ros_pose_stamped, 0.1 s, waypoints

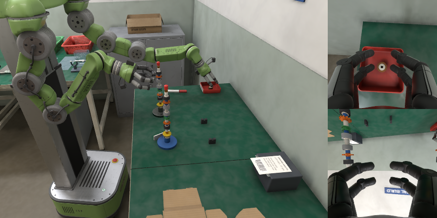R 511 -129 261, 94 2 -34, -2 100 0, 28, tips 18 -22 130, 18 22 130, -18 22 131, -18 -22 131. L 813 296 54, 58 12 -81, 22 -98 0, 34, tips 18 25 146, 18 -25 146, -18 -25 146, -18 26 147. Base. Camera 648 -978 678, -10 83 -55, 99 10 -2
right_pose: {position: {x: 0.5108, y: -0.1294, z: 0.2609}, orientation: {x: -0.009, y: 0.820, z: 0.007, w: 0.572}}
right_gripper: {position: 0.0278}
right_thumb: {thumb_x: 0.0181, thumb_y: -0.0220, thumb_z: 0.1303}
right_index: {index_x: 0.0184, index_y: 0.0218, index_z: 0.1303}
right_middle: {middle_x: -0.0184, middle_y: 0.0220, middle_z: 0.1306}
right_ring: {ring_x: -0.0184, ring_y: -0.0217, ring_z: 0.1310}
left_pose: {position: {x: 0.8127, y: 0.2962, z: 0.0537}, orientation: {x: -0.945, y: -0.104, z: -0.308, w: 0.031}}
left_gripper: {position: 0.0337}
left_thumb: {thumb_x: 0.0184, thumb_y: 0.0249, thumb_z: 0.1464}
left_index: {index_x: 0.0184, index_y: -0.0248, index_z: 0.1464}
left_middle: {middle_x: -0.0184, middle_y: -0.0253, middle_z: 0.1463}
left_ring: {ring_x: -0.0184, ring_y: 0.0260, ring_z: 0.1466}
base: {forward: 0.0000, left: 0.0000, turn_left: 0.000}

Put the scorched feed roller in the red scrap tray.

right_pose: {position: {x: 0.5101, y: -0.1294, z: 0.2608}, orientation: {x: -0.009, y: 0.816, z: 0.007, w: 0.577}}
right_gripper: {position: 0.0280}
right_thumb: {thumb_x: 0.0181, thumb_y: -0.0224, thumb_z: 0.1310}
right_index: {index_x: 0.0184, index_y: 0.0223, index_z: 0.1309}
right_middle: {middle_x: -0.0184, middle_y: 0.0215, middle_z: 0.1307}
right_ring: {ring_x: -0.0184, ring_y: -0.0218, ring_z: 0.1309}
left_pose: {position: {x: 0.7878, y: 0.2930, z: 0.1068}, orientation: {x: -0.946, y: -0.099, z: -0.308, w: 0.032}}
left_gripper: {position: 0.0339}
left_thumb: {thumb_x: 0.0184, thumb_y: 0.0250, thumb_z: 0.1464}
left_index: {index_x: 0.0184, index_y: -0.0249, index_z: 0.1463}
left_middle: {middle_x: -0.0184, middle_y: -0.0251, middle_z: 0.1462}
left_ring: {ring_x: -0.0184, ring_y: 0.0257, ring_z: 0.1464}
base: {forward: 0.0003, left: -0.0005, turn_left: 0.000}
